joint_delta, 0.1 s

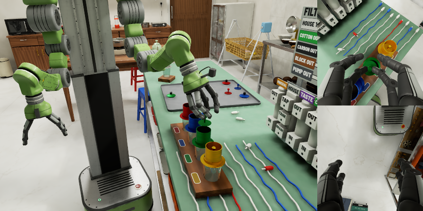R joints 18 -36 59 93 68 -158 -40, 358 -287 93, 0 0 -100, 0 100 0, 126, tips 18 -74 147, 18 74 147, -18 74 147, -18 -74 147. L joints 1 15 50 54 132 111 -105, 690 258 214, 45 22 -87, 42 -91 -1, 30, tips 19 23 147, 18 -23 146, -18 -12 148, -18 11 148. Torso joints 733. Base. Camera 1279 -163 579, -84 34 -42, 39 92 -4

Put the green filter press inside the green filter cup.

R500499501500501500500500 L495504477500519466518501i500500500m500518492r500483492 B500500500
